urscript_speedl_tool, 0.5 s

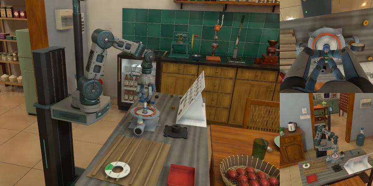R 51 527 1381, 0 100 -1, 91 0 41, 20, tips 0 -19 157, 19 0 156, 0 20 156, -19 0 156. Base. Camera 705, 1 34 94, 100 -3 0

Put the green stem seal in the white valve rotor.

speedl(in_tool([0.001, 0.001, 0.003, 0.00, 0.00, 0.01]), a=5)
rq_move(247)
set_thumb([0.000, 0.000, 0.000])
set_index([0.000, 0.000, 0.000])
set_middle([0.000, 0.000, 0.000])
set_ring([0.000, 0.000, 0.000])
set_base([0.000, 0.000, 0.000])
